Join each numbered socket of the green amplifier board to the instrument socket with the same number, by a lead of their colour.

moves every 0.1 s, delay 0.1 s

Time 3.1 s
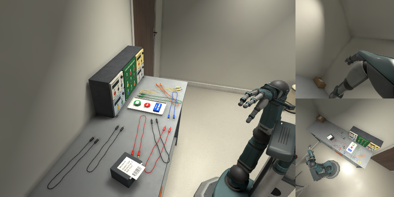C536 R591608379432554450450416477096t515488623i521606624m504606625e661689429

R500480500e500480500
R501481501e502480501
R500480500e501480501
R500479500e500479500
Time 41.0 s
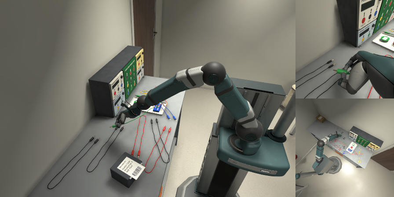C536 R455682433444567452471539588002t518534606i519557609m507545563e566588417

R500500502
hold
hold
hold
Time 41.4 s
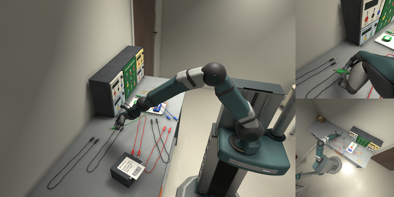C536 R454682431444567451470539587002t518534606i519557609m507545563e567589415

R501500502
R503500509500501500500
R505500518500503500500
R509499529500505500500
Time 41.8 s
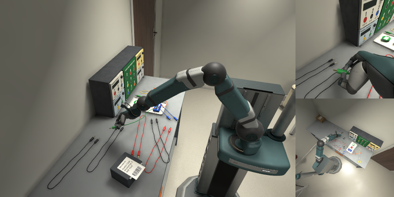C536 R455682433444567452471538588002t518534606i519557609m507545563e567588416

R512499540501507501500
R514500548501508501500
R515500551501508500500
R515500549501508500500
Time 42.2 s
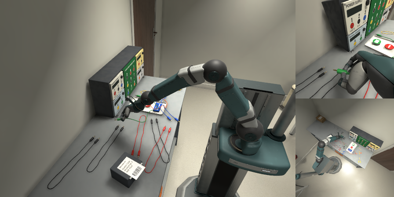C536 R460682451439567459480537591002t518534606i519557609m507545563e569588421

R513500544501507501500t501504499
R510500534501506500500
R507500523500504500500
R504500512
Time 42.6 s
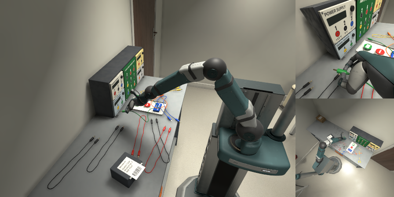C536 R465682468435567466489537592002t518534606i519557608m507545563e571588427

hold
hold
hold
R501500501 B504500501
B514500501
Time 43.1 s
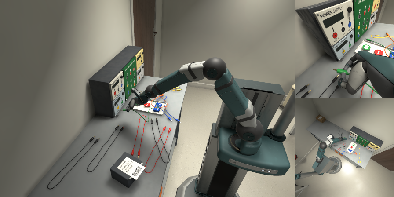C536 R466682470434567466490536593002t518534606i519557608m507545563e571588428

B529500500
R499499498 B542500497
B552500497
R500500500 B557499497
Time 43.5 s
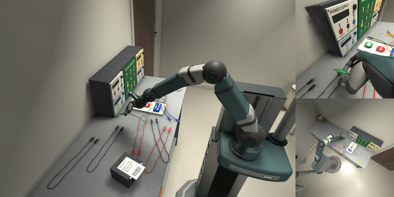C536 R462682458434567466489536593002t518534606i519557608m507545563e568588417

B557499498
R500500500500500500500 B553500500
B545500502
B534500500
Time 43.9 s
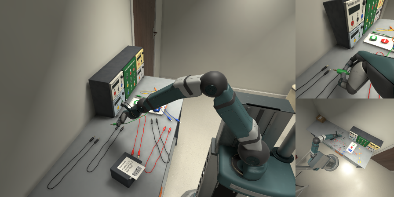C536 R455682435434568466490536593002t518534606i519557608m507545563e560588394

B519500500
hold
R501500502
hold
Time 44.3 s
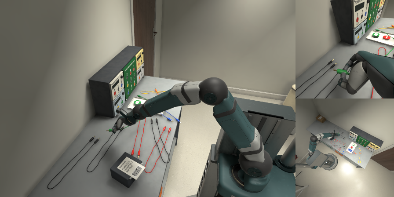C536 R452682427434568467490536593002t518534606i519557608m507545563e557588385

hold
hold
hold
hold
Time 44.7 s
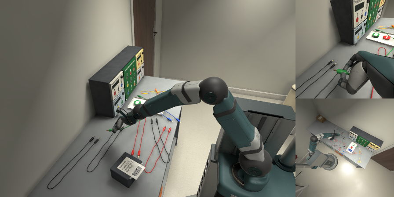C536 R452682427434567466490536593002t518534606i519557608m507545563e557588385

hold
hold
hold
hold
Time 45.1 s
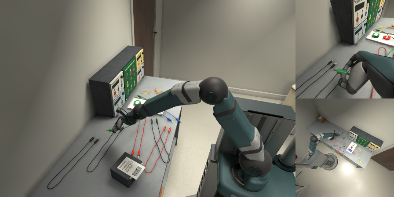C536 R452682426434567466490536593002t518534606i519557608m507545563e557588385

hold
hold
R499500492500499500500
R496500483500497500500
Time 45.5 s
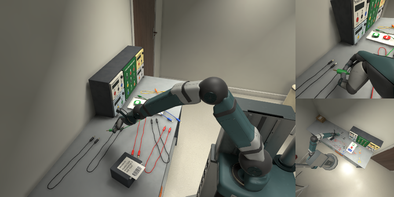C536 R452682426434567466490536593002t518534606i519557608m507545563e557588385

R493499471500495500500
R491499461500493500500
R490500453501491500500
R489500448500490500500
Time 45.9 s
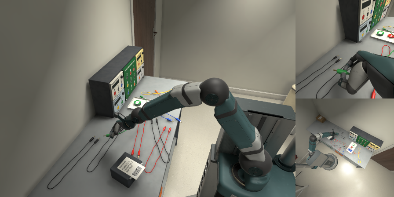C536 R449682415437567462483536592002t518534606i519557608m507545563e557587381

R488500445500490500500
R488500444500490500500
R487500444500490501500
R487500445500490501500
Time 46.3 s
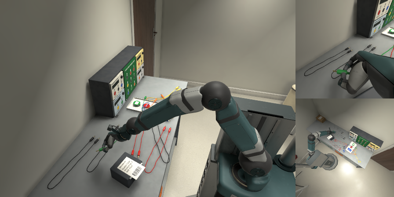C536 R444682392443568453470536588002t518534606i519557609m507545563e555587373

R489500450500491500500
R491500456500492500500
R493499467500494500500
R495499477499496500500
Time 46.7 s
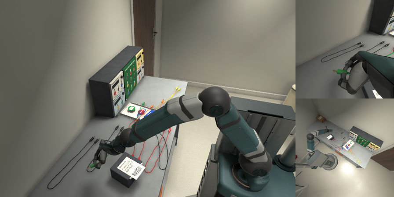C536 R440682370450568446458535584002t518534606i519557609m507545563e553588367

R497499488
R499500496
hold
hold
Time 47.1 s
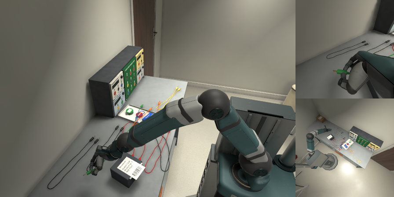C536 R438682364452567444455535582002t518534606i519557609m507545563e552588365

hold
hold
hold
B500500499
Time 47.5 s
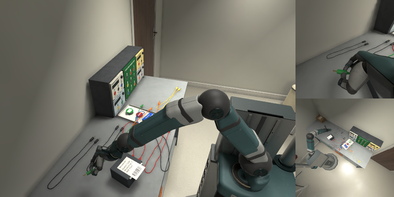C536 R438682364452567444455536582002t518534606i519557609m507545563e552588365

B500500495
R500500500 B500500486
B500500476
R500500501 B500500467
